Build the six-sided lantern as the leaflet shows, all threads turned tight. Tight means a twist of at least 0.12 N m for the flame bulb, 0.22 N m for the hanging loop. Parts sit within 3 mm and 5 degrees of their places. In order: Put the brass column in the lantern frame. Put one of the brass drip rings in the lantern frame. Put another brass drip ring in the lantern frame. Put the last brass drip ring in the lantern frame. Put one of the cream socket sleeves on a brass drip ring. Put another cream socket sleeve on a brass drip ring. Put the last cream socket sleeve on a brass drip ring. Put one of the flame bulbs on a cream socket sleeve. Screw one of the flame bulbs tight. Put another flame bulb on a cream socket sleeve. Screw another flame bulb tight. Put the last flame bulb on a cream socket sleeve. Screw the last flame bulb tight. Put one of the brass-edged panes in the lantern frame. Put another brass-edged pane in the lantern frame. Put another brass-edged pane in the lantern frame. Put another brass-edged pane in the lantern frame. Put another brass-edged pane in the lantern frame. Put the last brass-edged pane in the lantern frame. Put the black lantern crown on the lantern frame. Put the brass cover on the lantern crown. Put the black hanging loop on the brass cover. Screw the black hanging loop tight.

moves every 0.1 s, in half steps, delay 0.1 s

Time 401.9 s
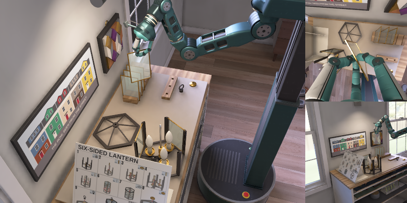C546 R481714527470595489557528578000t500493651i509505653m494503652e540722545

R535480400496472500500
R539480402496472500500
R543482404496472500500
R547482406496472502500
R551482406496472502500
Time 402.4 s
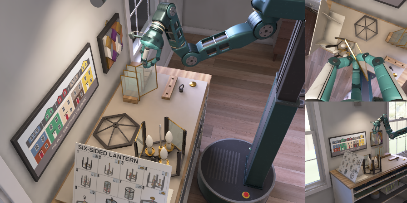C546 R491709499473594478534530589000t500493651i509505653m494503652e540720531

R555484408496472502500
R557488410496472502500
R559492412498472502500
R563494414498470502500
R567500416498470502500
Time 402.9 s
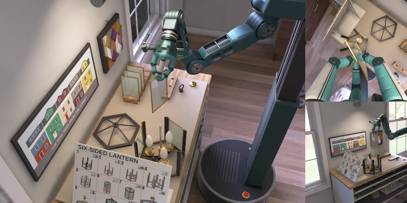C546 R508706472479593469506533594000t500493651i509505653m494503652e543720516

R568512420498470500500
R566526424500470500500
R562544432502470500500
R554556446504474498500
R540558462504478498500
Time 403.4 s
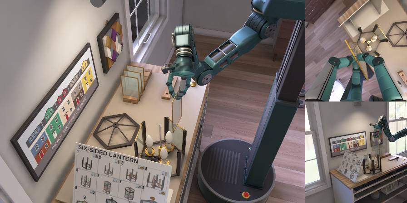C546 R523715454487593466483531594000t500493651i509505653m494503652e552727504

R528554476504484498500
R520546488502490498500
R512536494502494500500
R506528496
R504522498500498500500
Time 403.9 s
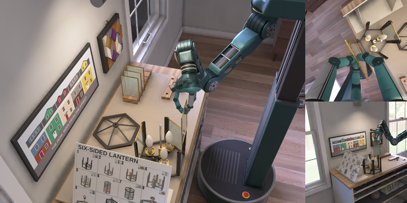C546 R528727450490594468475529592000t500493651i509505653m494503652e558734503

R502518500
R500512502
R500510502
hold
hold
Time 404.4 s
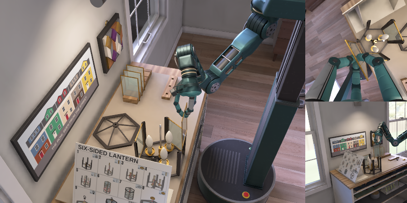C546 R528731450491594468475529592000t500493651i509505653m494503652e559737505

R500500500
hold
hold
hold
hold
hold
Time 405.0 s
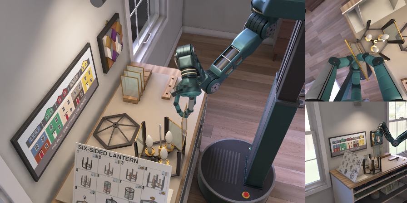C546 R528731450491594468475529592000t500493651i509505653m494503652e560737505

R502498502
hold
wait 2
R500502500500500502500
R502504500500502504500
R504506500502502504500
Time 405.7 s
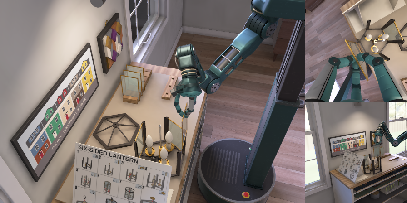C546 R529731450489594468475529592000t500493651i509505653m494503652e560738505

R504508500502502504500
R504508498500500504500
R502506498500500504500
R500506500
R500506500
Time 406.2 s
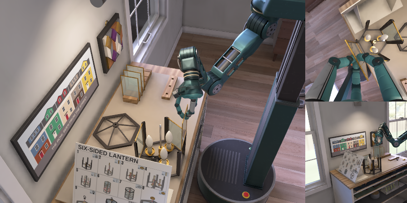C546 R529733450486594469474527593000t500493651i509505653m494503652e562740504

R500506502
R500506502
R500508500
R502508500
hold
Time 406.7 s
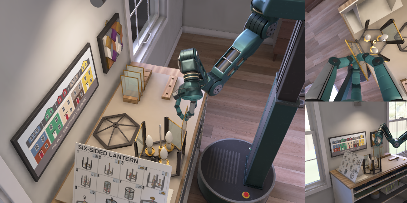C546 R529736450486594469474527593000t500493651i509505653m494503652e563741505

hold
hold
R500520500500502502500
R500544500
R500568500
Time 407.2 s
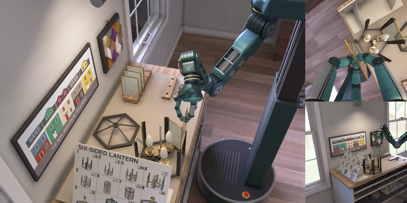C546 R529741450485594469475527593000t500493651i509505653m494503652e566744506

R500582502
R500590502
R500590502
R500588500
R500586500
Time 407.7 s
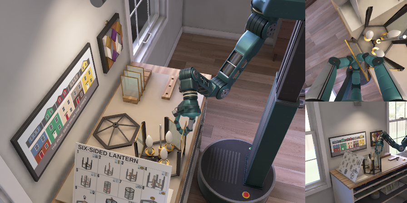C546 R529764450485594469475527593000t500493651i509505653m494503652e576756513

R500568500
R500552502
R500536502
R500524500
R502514500
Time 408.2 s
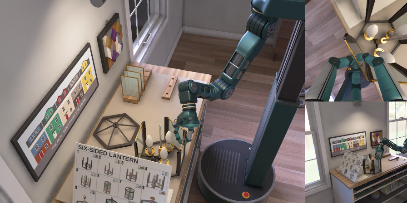C546 R529778450485594469475527593000t500493651i509505653m494503652e581760517

R502508500
R500504500
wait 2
Rt500513492i481489487m517490488
Rt500504498i493496497m506497497
Rt500499500i501500500m499500500
Rt500499500m499501500
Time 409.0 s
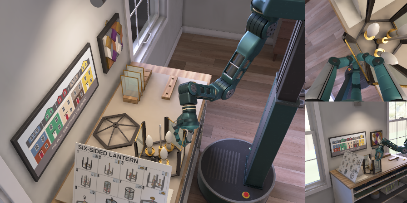C546 R529779450485594469475527593004t500492652i511507654m492504652e582760517

Rt500498499i501501499m499501499
Rt500498499i501501499m498501499
Rt500494500i504502499m494503500
Rt500490501i506503499m491505500
Rt500492501i504502500m493504501
Rt500496501
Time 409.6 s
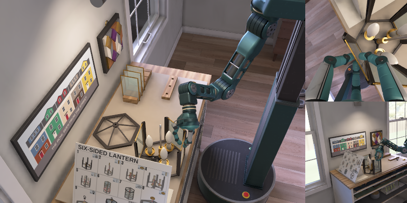C546 R529779450485594469475527593019t500483652i516509652m485508652e582760517

R500498500
R500480500
R500458500
R500448502
R496448506
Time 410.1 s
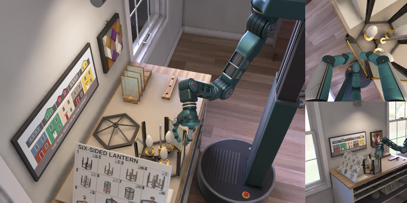C546 R529770450485594469475527593020t500482652i516510653m484509652e579758516

R482448520500500502500
R466450538502502502500
R450456560504506502500
R440462576506508502500
R437472584506510502500
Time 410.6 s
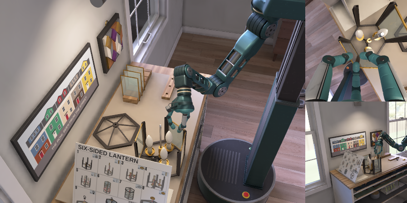C546 R519759463482594472478524595020t500482652i516509653m484509652e570753518

R439484588508512502500
R441494590510512500500
R443498592510512500500
R445500592508514500500
R447502594508514500500
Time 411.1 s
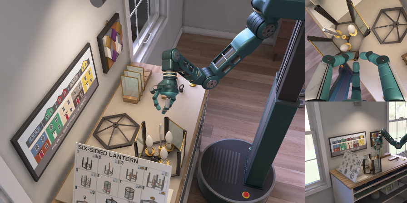C546 R504757488479596481489517598020t500482652i516510653m484509652e561749528

R449504598508514500500
R451504598508514500500
R453502598508514500500
R455500598506514502500
R457500600506514502500
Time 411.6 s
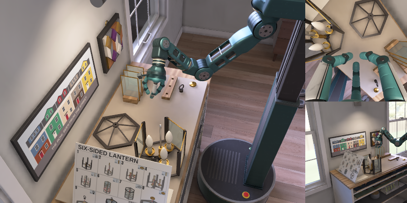C546 R491758515477597490502511599020t500482652i516510653m484509652e556746540

R459500600506512502500
R459496600506512502500
R461496602506514504500
R463496602506514504500
R465498602506512504500
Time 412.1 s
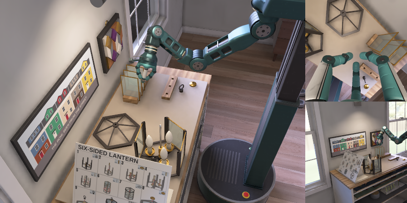C546 R481758543474597497514506599020t500482652i516510653m484509652e552740553

R467498602506512504500
R467498604506512506500
R469500604506512506500
R469504604506512506500
R471512600506510506500
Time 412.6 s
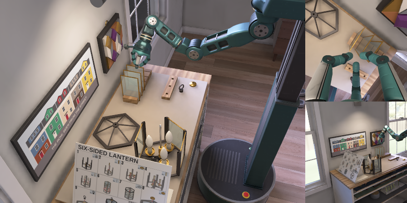C546 R473758571471595505524502597020t500482652i516510653m484509652e550732566

R473520594506510506500
R480532572504508504500
R488540546504504504500
R494540520
R498532504
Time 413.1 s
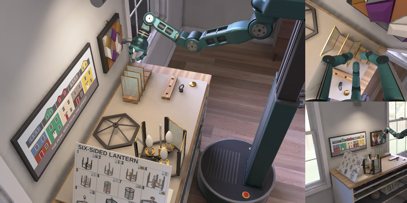C546 R468766588468594510530500596020t500482652i516510653m484509652e550729573

R500518500
hold
R500500500
hold
hold
R500500498
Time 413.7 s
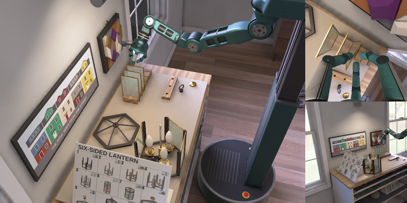C546 R468769589468594510530500596020t500482652i516510653m484509652e551730572

hold
R500500496
R500500498
hold
hold
R500502504t500497500i502501500m497501500
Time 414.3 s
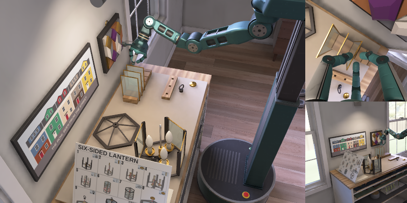C546 R468769588468594510530500596020t500482652i516510653m484509652e551730572

R500508508498502500500
R500528506
R500546502500500500500
R500548500
R500536500
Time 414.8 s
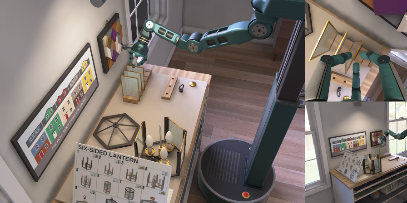C546 R468777589468594510530500595026t500479652i518511653m482511652e552731572

R500528500
R500520500
R502510500
hold
R500500500
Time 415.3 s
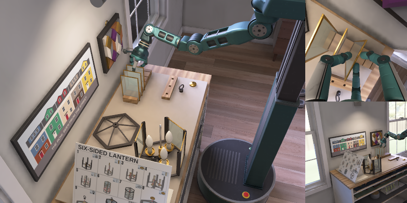C546 R468781589468594510530500595026t500479652i518511653m482511652e552732572

hold
Rt500503500i497498500m502499500
Rt500505500i495497500m504498500
Rt500505500
Rt500505500i495497500m504498500
Rt500505500i495497500m504498500
Rt500505500i495497500m504498500
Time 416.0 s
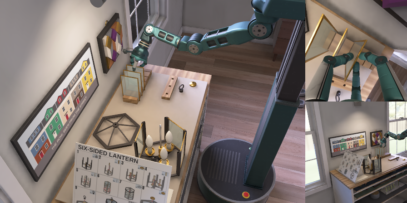C546 R468781589468594510530500595013t500486652i512507653m486508652e552732572

Rt500505500i495497500m504498500
Rt500505500i495497499m504498500
Rt500500499i494497499m504498500
Rt500499499m505497500
Rt500509496i490494494m508495495
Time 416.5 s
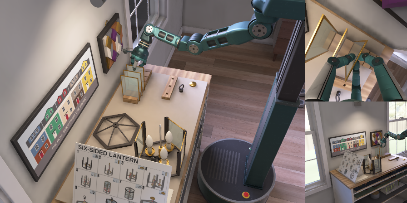C546 R468781589468594510530500595006t500488653i509505654m490506653e552732572

Rt500517492i483490488m516491489
R500496500t500523488i477487482m521488483
R500472500
R500442500i477487482
R496416502502498502500t500520488
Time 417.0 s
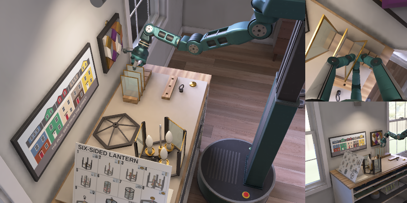C546 R468776589468594510530500595000t500490653i506503652m494504651e552731572

R490398502
R486388502504498502500
R486390498506496504500
R486394488508496504500
R486396474506496502500
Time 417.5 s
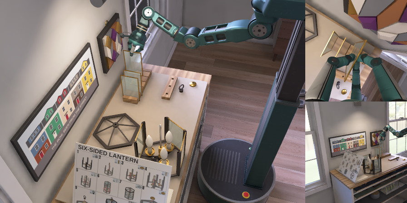C546 R465750589465593513528497596000t500490653i506503652m494504651e546720573

R488402454504496500500
R490414436504494500500
R491432418502494500500
R489448406500494500500
R491464398500494498500
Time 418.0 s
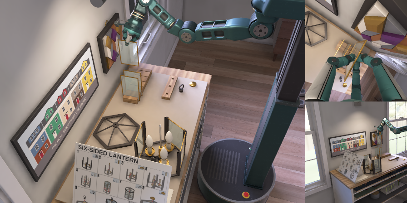C546 R462728573464592514523494597000t500490653i506503652m494504651e539710564

R493472394498494498500
R497480392498494500500
R499482392496494502500
R501486394496494502500
R503486392496492502500
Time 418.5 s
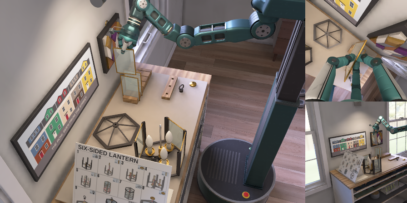C546 R459721541463592510517496598000t500490653i506503652m494504651e535708549

R505488392496492502500
R507490392496492504500
R511492394496492504500
R515492392496490504500
R519492394494490504500
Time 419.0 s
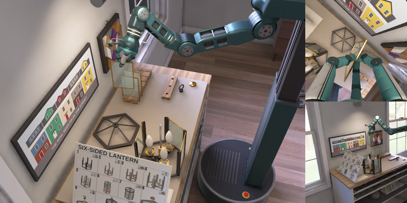C546 R460719515460592505510499599000t500490653i506503652m494504651e535709533

R523494394494492504500
R527494396494492504500
R531494396494492504500
R535494398496492504500
R539494398496490504500
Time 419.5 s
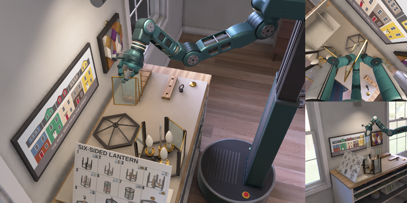C546 R466717486457590497502504600000t500490653i506503652m494504651e539711517

R543494402496490504500
R549496402496492502500
R555498406496492502500
R559500410496492502500
R565504414498492500500
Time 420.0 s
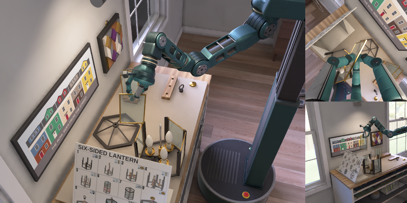C546 R479717459455589491494507600000t500490653i506503652m494504651e546713502

R571506418502490496500
R576512426504488494500
R580516436506486492500
R574522452508486490500
R566524466510488490500
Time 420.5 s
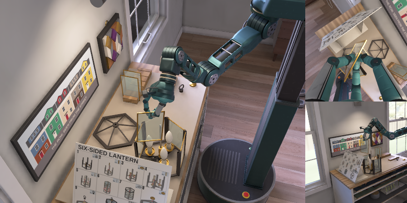C546 R498720438460591489484505599000t500490653i506503652m494504651e555715490

R550524478508490492500
R536524486506492494500
R522524494504494496500
R512522498
R504518500500500498500
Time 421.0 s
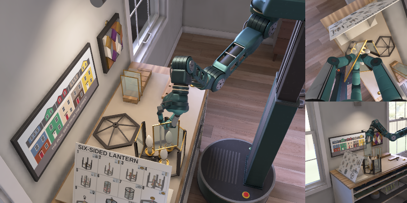C546 R509727433466594492476500597000t500490653i506503652m494504651e559719488

R502514500500500498500
R500512500
R500510500
hold
hold
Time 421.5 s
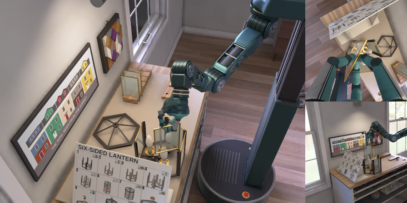C546 R509731433467594492476500597000t500490653i506503652m494504651e560720488

Rt500521488i478487483m518489486
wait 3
R500498502
R502498504
hold
hold
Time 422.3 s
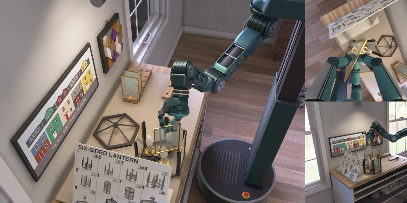C546 R509731433467594492476500597000t500490653i506503652m494504651e560721488

hold
R500502502
R500504502496500500500
R500506500
R500508500496500502500
R500508500494500502500
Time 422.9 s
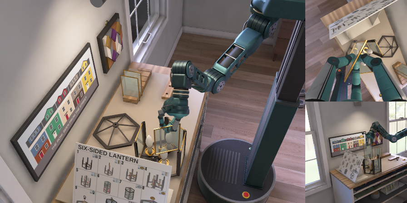C546 R509732433467594490476502597000t500490653i506503652m494504651e560723489

R500506502494500500500
R500506502
R500508502
R500508500
R500506500
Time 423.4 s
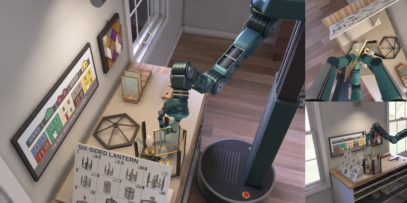C546 R509734433467593487476505597000t500490653i506503652m494504651e561725491

R502506500
R502506500
R500504500
hold
hold
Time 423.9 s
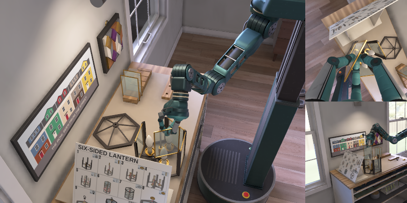C546 R509736433467593487476505597000t500490653i506503652m494504651e561726491

hold
R502520502
R502544502
R502568502
R500582500
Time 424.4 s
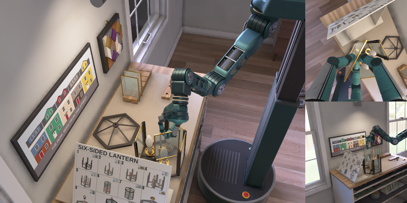C546 R509745433467593487476505597000t500490653i506503652m494504651e563731493

R500590500
R502590502
R502586502
R502584500
R500570502
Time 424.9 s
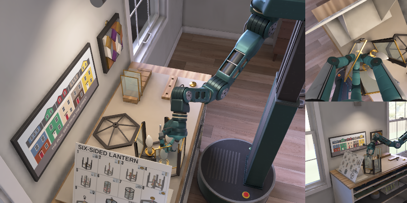C546 R509769433467594488476505597000t500490653i506503652m494504651e569742498

R500552502
R500536502
R500524502
R502514502
R500508502
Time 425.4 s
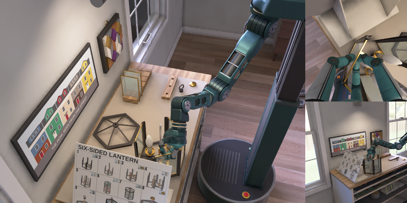C546 R509779433467593487476505597000t500490653i506503652m494504651e571745500

R500504500
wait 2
R500500502t500511494i489493492m509494494
Rt500501500i499500500m501500500
Rt500499500i501500500m499500500
Rt500499500i501501500m499501500
Rt500499499i502501499m498501499
Rt500498499i502501499m498501499
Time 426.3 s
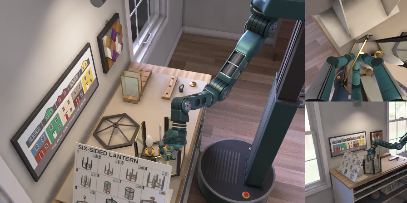C546 R509779433467593487476505597004t500487653i507504652m492505651e571745500

Rt500493499i509505500m493504501
Rt500493499m492504501
Rt500496500m494503502
Rt500500501
R500484498t500502500i501500500
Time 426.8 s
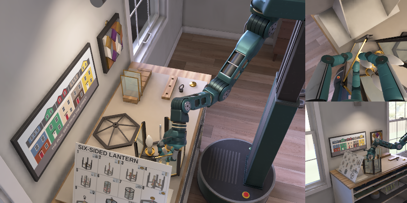C546 R509780434467593487476505597020t500480652i516509652m485509652e571745500

R500458498
R494432502498502498500
R482416510498508498500
R462408522496516496500
R446414534496524494500
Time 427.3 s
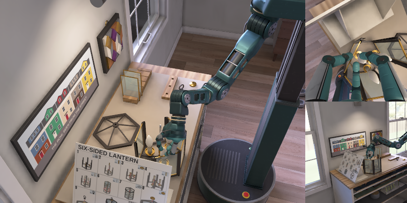C546 R507764435467594487480506598020t500482652i516509652m484509653e566739498

R438426548496528492500
R436438562498530490500
R436452574498532488500
R437464582500532488500
R443478588502532488500
